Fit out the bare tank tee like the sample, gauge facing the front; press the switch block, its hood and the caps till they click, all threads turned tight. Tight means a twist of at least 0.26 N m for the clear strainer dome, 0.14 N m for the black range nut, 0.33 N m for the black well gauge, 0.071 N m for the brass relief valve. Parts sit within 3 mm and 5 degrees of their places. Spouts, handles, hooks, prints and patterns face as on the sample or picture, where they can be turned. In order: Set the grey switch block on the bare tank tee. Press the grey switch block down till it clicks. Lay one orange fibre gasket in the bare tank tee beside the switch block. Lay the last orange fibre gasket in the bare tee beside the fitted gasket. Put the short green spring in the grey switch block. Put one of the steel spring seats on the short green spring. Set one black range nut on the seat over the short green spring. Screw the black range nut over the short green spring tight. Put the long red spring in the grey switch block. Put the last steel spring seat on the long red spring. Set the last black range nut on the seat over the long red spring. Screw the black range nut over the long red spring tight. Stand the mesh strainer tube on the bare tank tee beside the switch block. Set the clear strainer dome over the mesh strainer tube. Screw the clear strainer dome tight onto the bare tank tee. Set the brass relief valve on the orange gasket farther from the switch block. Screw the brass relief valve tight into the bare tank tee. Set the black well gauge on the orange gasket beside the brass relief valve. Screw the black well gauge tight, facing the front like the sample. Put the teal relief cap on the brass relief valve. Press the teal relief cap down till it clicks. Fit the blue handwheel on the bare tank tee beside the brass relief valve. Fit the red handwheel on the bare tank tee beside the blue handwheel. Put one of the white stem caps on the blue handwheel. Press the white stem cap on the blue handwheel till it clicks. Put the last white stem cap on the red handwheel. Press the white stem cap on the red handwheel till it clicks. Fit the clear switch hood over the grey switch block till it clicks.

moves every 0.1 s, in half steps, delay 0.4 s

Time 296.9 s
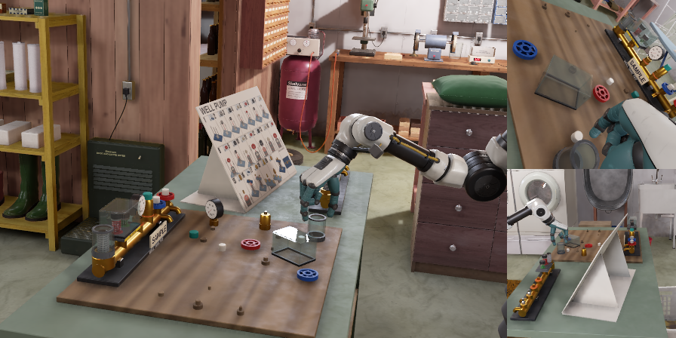C516 R546633611500600500411500454034t515513624i515581625m506543574r490540566l478539560e643609617

hold
Rt500506500i500495500
hold
Ri500495500
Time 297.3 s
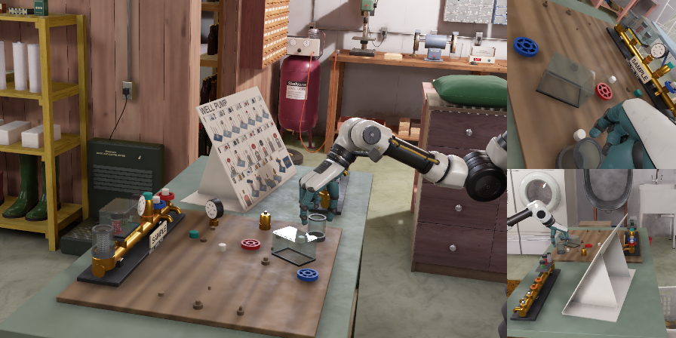C516 R546636611500600499411500454034t515513624i515581625m506543574r490540566l478539560e643609617

Rt500504500i500495500
Ri500495500
Rt500503500i500495500
hold
R503498499t500511498i501488498m500500498r500501498l501500498
R503486499t501520496i502481495m500500497r500500497
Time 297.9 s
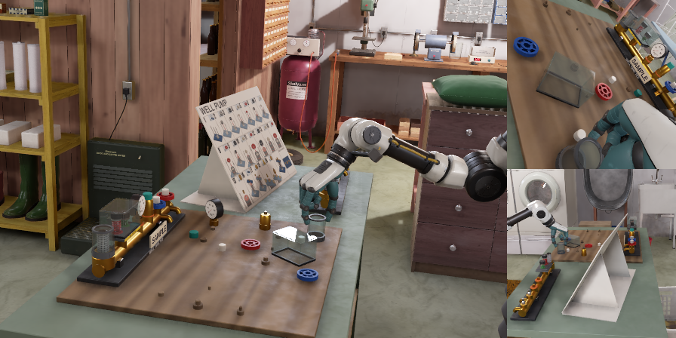C516 R546636611500600499411500454025t516519624i515575626m506543574r490540566l478539560e643609617

R501468498t502523494i503478493m500500497r500500497l501501497
R501444498t502524494i503477493m500500497r500500497
R501426498m500500497r500500497l501500498
R503408499t501524494m500500497r500500497l500500498
